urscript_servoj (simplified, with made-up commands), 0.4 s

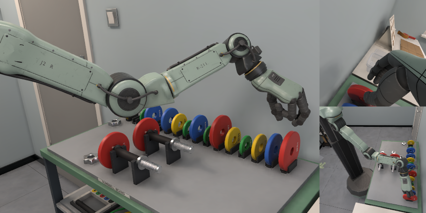R joints -12 49 59 -27 -78 69, 878 95 187, 24 18 -96, 61 -79 1, 30, tips 20 32 149, 31 81 150, 8 81 150, -13 49 80. Torso joints 668. Base. Camera 387 -696 554, 13 93 -33, 98 -17 -8
servoj([-0.2126, 0.8615, 1.0343, -0.4738, -1.3614, 1.1975])
rq_move(188)
set_thumb([0.020, 0.032, 0.149])
set_index([0.031, 0.081, 0.150])
set_middle([0.008, 0.081, 0.150])
set_ring([-0.013, 0.049, 0.080])
set_torso([0.668])
set_base([0.000, 0.000, 0.0000])

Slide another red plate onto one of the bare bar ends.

servoj([-0.2077, 0.8755, 0.8435, -0.5056, -1.2206, 1.3035])
